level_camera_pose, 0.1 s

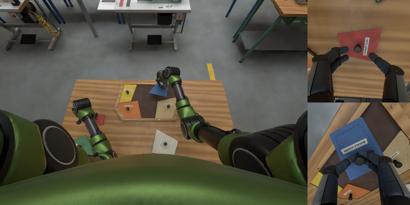R 61 835 513, 1 100 -1, 73 -1 -68, 7, tips 0 -14 145, 12 9 146, -12 12 147. L -448 850 264, 5 100 -1, -99 5 11, 47, tips 0 33 145, 12 -32 146, -12 -32 146. Base. Head 0 66. Camera 1781, 0 91 41, 100 0 0
R515709378501600499573499432007t500500500i500500500m500500500 L388712316505600499401505511047t500500500i500500500m500500500 B500500500 E500500

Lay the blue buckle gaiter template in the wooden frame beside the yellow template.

R495708377501600498585498448000t500507498i500492496m500492497 E501500
